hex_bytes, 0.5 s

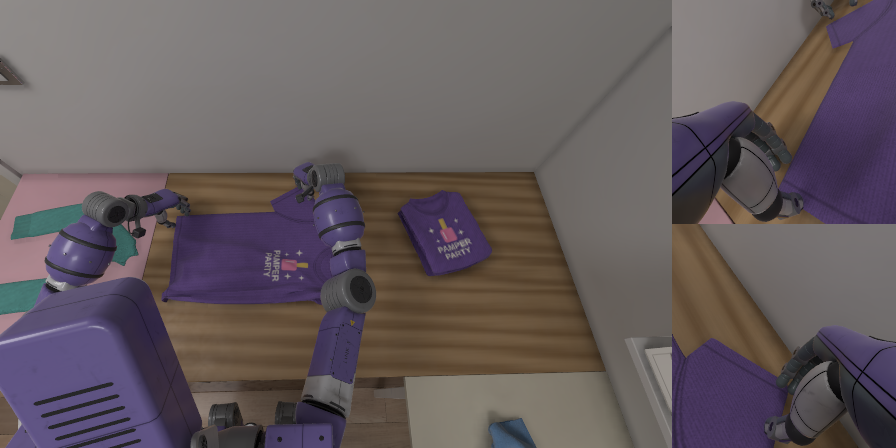R -70 870 561, -1 100 1, -53 -2 85, 34, tips 15 22 125, 21 71 125, 4 72 125, -12 72 122. L -437 870 461, 1 100 2, -56 2 -83, 34, tips 15 -22 124, 21 -71 125, 4 -71 125, -12 -72 122. Base. Camera 903, 3 89 46, 100 -3 0

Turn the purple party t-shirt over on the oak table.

7D781E879800800800A668008008008008008008008008008008008008457C686F800800800A6B800800800800800800800800800800800800800800800
